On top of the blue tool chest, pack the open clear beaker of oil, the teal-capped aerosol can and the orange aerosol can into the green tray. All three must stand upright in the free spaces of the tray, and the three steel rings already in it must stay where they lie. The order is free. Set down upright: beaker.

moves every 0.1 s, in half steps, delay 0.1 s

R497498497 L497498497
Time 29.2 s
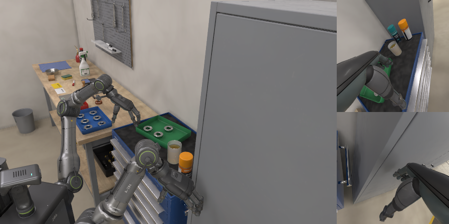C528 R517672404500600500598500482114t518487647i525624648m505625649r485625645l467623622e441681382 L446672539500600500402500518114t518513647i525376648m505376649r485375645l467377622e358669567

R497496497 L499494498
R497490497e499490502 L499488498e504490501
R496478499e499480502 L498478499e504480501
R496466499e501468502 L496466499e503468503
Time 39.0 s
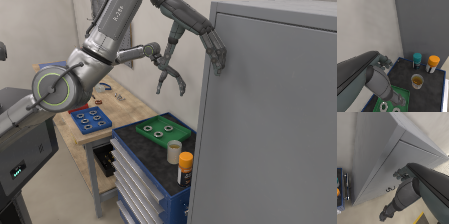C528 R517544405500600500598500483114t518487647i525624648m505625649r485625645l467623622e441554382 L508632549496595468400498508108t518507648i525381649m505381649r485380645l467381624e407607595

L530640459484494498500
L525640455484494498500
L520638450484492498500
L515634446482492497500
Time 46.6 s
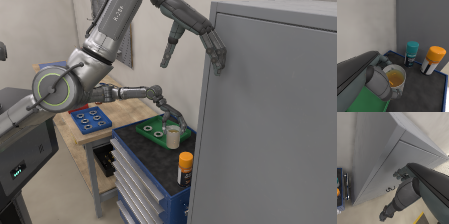C528 R517544404500600500598500483114t518487647i525624648m505625649r485625645l467623622e441554382 L513679532500587450400500500069t518485648i525399649m504399649r485405645l468403630e409652589

L474494640
L473494642
L473494644
L473494644
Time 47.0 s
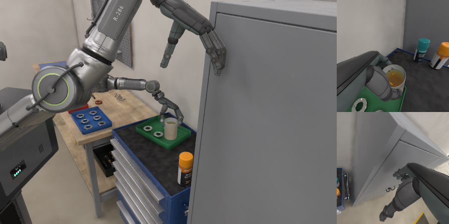C528 R517544404500600500598500482114t518487647i525624648m505625649r485625645l467623622e441554382 L509680556500586450400500500069t518485648i525399649m504399649r485405645l468403630e398635597

L469494643
L463494641
L454494637
L447494633502500501500
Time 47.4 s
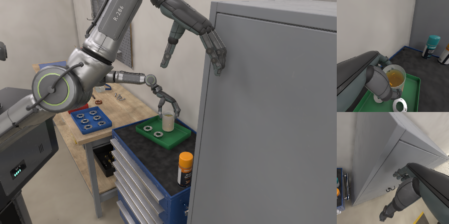C528 R517544404500600500598500483114t518487647i525624648m505625649r485625645l467623622e441554382 L506680576500586450400500500069t518485648i525399649m504399649r485405645l468403630e395628599

L437494622
L430496609
L433504592
L441516573
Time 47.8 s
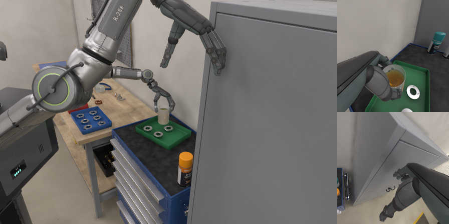C528 R517544404500600500598500483114t518487647i525624648m505625649r485625645l467623622e441554382 L497680595500587450400500500069t518485648i525399649m504399649r485405645l468403630e391621600

L455536552t503478497
L466554532
L479562517
L488560505
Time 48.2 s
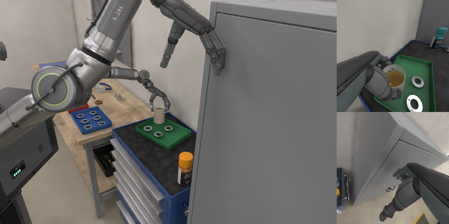C528 R517544404500600500598500482114t518487647i525624648m505625649r485625645l467623622e441554382 L491686603500587450400500500069t519486648i525399649m504399649r485405645l468403630e388622600

L492548500
L495532496
L495516496
hold
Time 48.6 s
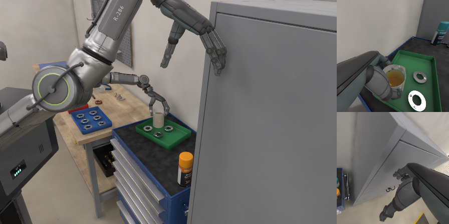C528 R517544405500600500598500483114t518487647i525624648m505625649r485625645l467623622e441554382 L490694604500587450400500500069t519486648i525399649m504399649r485405645l468403630e388630600

hold
hold
L496498499t500478497
hold
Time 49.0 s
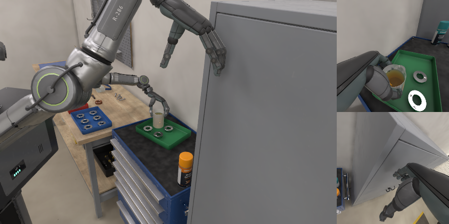C528 R517544404500600500598500483114t518487647i525624648m505625649r485625645l467623622e441554382 L490694604500587450400500500069t519486648i525399649m505399649r485405645l468403630e388632600

L496500499t500483499i499510500m501507500
L496498499t500494500i500503500m500502500
Lt500501500i500499500m500499500
L497496497r500499500l500499500
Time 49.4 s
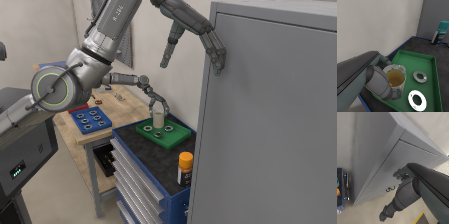C528 R517544404500600500598500483114t518487647i525624648m505625649r485625645l467623622e441554382 L490694604500587450400500500070t519487648i525398649m505399649r485405645l468403630e388632600

Li500499500m500499500r500498500l500498500
Lt500501500i500499500m500499500l500498500
Lt500502500i500497500m500497500r500496500l500496500
Lt500508500i500494500m500494500r500491500l500492500
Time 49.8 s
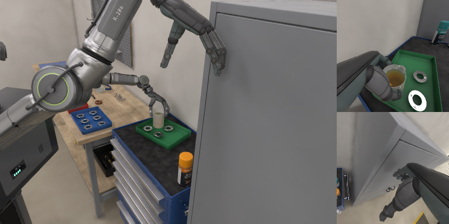C528 R517544404500600500598500483114t518487647i525624648m505625649r485625645l467623622e441554382 L490695604500587450400500500074t519489648i525397649m505397649r485403645l468401630e388632600

Lt499511500i500491500m500491500r500487500l500491499
Lt499512500i500490500m500489500r500486500l500492498
Lt499509500i500492500r500489500l500491496
Li500497500r500494500l499492497
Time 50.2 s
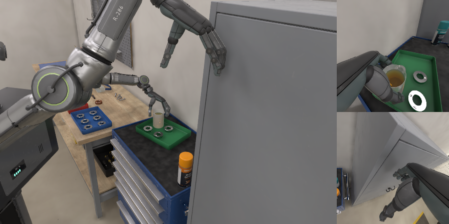C528 R517544404500600500598500483114t518487647i525624648m505625649r485625645l467623622e441554382 L490694604500587450400500500097t518501648i525386649m505386649r485388645l468391629e388632600

L494496498i500501500m500499500
L496484501501500498500t500497500i500504500m500503500r500502500l499499500
L494466507t500494501i500502501m500502500
L501440504t500499500i500501500m500501500r500501500l500501500
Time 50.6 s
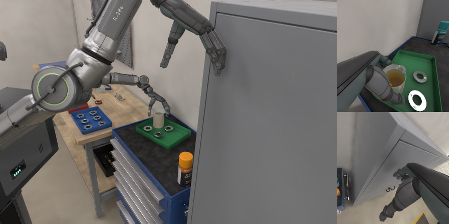C528 R517544404500600500598500483114t518487647i525624648m505625649r485625645l467623622e441554382 L490694604500587450400500500098t518502648i525387649m505386649r485386645l467385627e388631600

L512420493t500498500i500502500m500501500r500501500
L530414467498502499500t500492500i500506500m500502500l500499499
L550420433496504501500t500500499i500500499m500501500
L566436402492504500500t500503500i500499500
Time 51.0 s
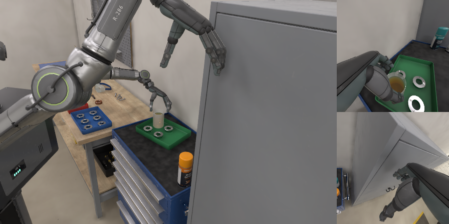C528 R517544404500600500598500482114t518487647i525624648m505625649r485625645l467623622e441554382 L493683603500587450400500501090t518496648i525390650m505387649r485387645l468390628e389624600

L576452382490506499500i500497500
L581464373490506499500t500502500
L582468369490506499500
L582470367487506501500
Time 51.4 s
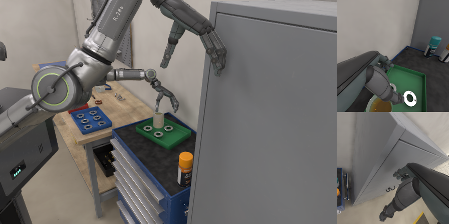C528 R517544404500600500598500483114t518487647i525624648m505625649r485625645l467623622e441554382 L505676586498584446400500504096t518501648i525388649m505387649r485387645l468390629e396627599

L583470365487508501500
L583470365487508501500
L583470365488508499500
L582470367488508499500
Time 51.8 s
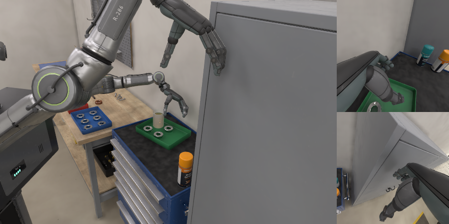C528 R517544404500600500598500483114t518487647i525624648m505625649r485625645l467623622e441554382 L518672566495580441400499508096t518501648i525388649m505387649r485387645l468390629e409639593

L582470367486506498500
L583470365487506501500
L583472365487506501500
L583472365487508501500
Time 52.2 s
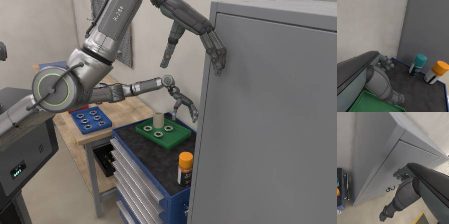C528 R517544404500600500598500482114t518487647i525624648m505625649r485625645l467623622e441554382 L531668545492576436401499512096t518501648i525388649m505387649r485387645l468390629e424649583

L583472365488508499500
L580472367490506499500
L579472370492506500500
L569474384494504500500
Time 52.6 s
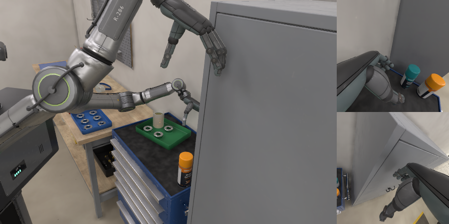C528 R517544404500600500598500483114t518487647i525624648m505625649r485625645l467623622e441554382 L544664525489572431401500516096t518501648i525388649m505387649r485387645l468390629e441655569

L555478405
L537484433496502499500
L519490462
hold
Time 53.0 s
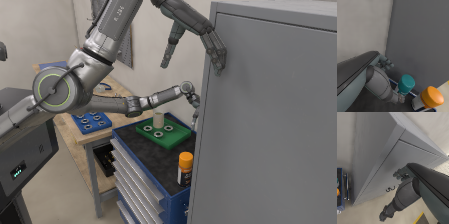C528 R517544404500600500598500483114t518487647i525624648m505625649r485625645l467623622e441554382 L553661510487570429402500518096t518501648i525388649m505387649r485387645l468390629e454655554

hold
hold
L497496497
hold
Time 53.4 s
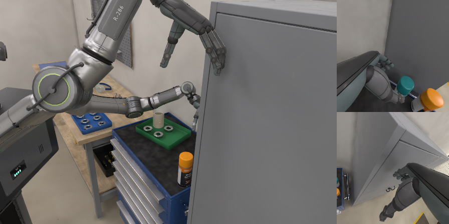C528 R517544405500600500598500483114t518487647i525624648m505625649r485625645l467623622e441554382 L553661510487569429402500518096t518501648i525388649m505387649r485387645l468390629e455655554

L496504493t500496500i500503500m500503500r500503500l499500500
L494518484t500495500i500504500m500505500r500505500
L493538473i500504500
L491560458t500496500m500501500
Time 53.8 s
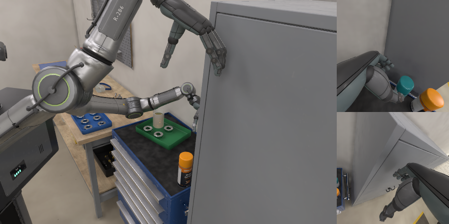C528 R517544404500600500598500482114t518487647i525624648m505625649r485625645l467623622e441554382 L553662509487570429402500518088t518497648i525391649m505391649r485391645l468393630e454656554

L490578447500498500500t500491500i500504500m500502500
L487590440t500501500i500501500m500501500
L488594437t500503500
L488594439
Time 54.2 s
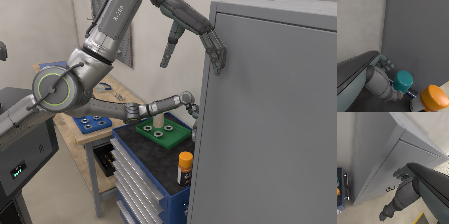C528 R517544404500600500598500483114t518487647i525624648m505625649r485625645l467623622e441553382 L552674501488569429402500517082t518493648i525394649m505393649r485392645l468393630e453664551

L489584443
L490568454
L491546466
L493526481
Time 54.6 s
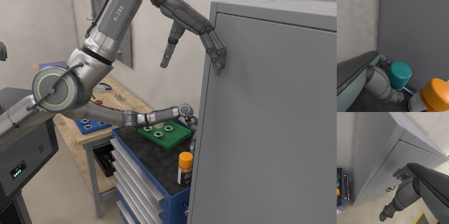C528 R517544404500600500598500483114t518487647i525624648m505625649r485625645l467623622e441553382 L551687493488569429401500517085t518496648i525393649m505393649r485392645l468393630e450673545

hold
hold
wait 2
Lt500497500i500503500m500503500r500503500l499503500
Lt500495500i500504500m500505500r500505500l499504500
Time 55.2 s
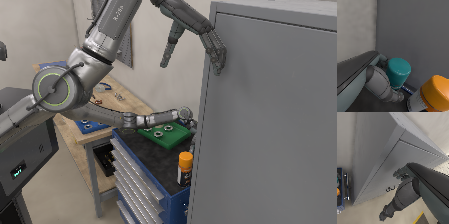C528 R517544404500600500598500483114t518487647i525624648m505625649r485625645l467623622e441553382 L550690492488569429401500517085t518496648i525393649m505393649r485392645l468393630e449676544

Li500504500m500505500r500505500l499503500
Lt500495500i500504500m500505500r500505500l499499499
Lt500496500i500505500m500505500r500505500l499497498
Lt500496500m500505500r500505500l499496498
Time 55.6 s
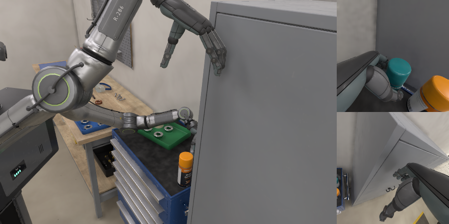C528 R517544404500600500598500483114t518487647i525624648m505625649r485625645l467623622e441553382 L550690491488569429401500517075t518491648i525398649m505398649r485397645l468402632e449676544

Lt500496500i500505500m500505500r500505500l499491498
Lt500496500i500505500m500505500r500505500
Lt500496500i500505500m500505500r500505500
Lt500501500i500505500m500505500r500505500
